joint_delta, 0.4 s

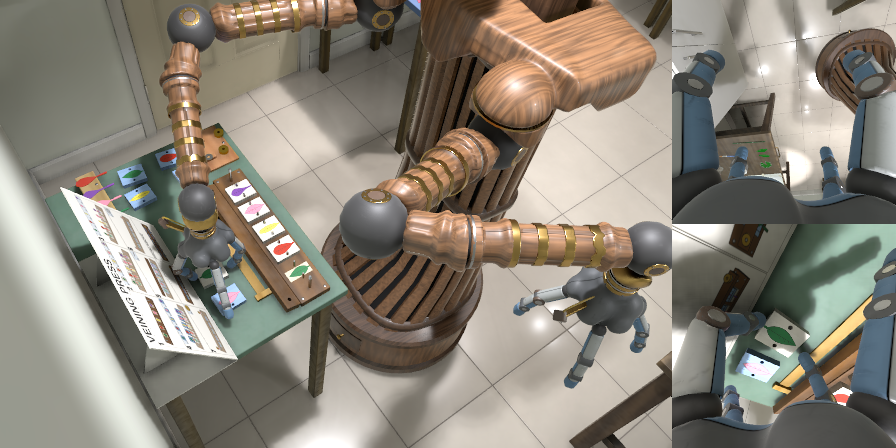R joints 18 92 -110 93 90 -70 -101, 671 18 29, 0 0 -100, -100 9 0, 76, tips 0 -48 179, 143 0 160, 0 47 179, -141 0 162. L joints 15 107 72 132 -115 -91 -17, 148 627 345, 0 0 -100, 68 -74 0, 195, tips 0 110 179, 110 0 179, 0 -110 179, -110 0 179. Torso joints 279. Camera 831 803 1383, -31 -47 -83, -88 48 6

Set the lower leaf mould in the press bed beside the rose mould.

R496499491496501508500500t500500500i504500496m500500500r495500496 L500501498499498499500500 T499
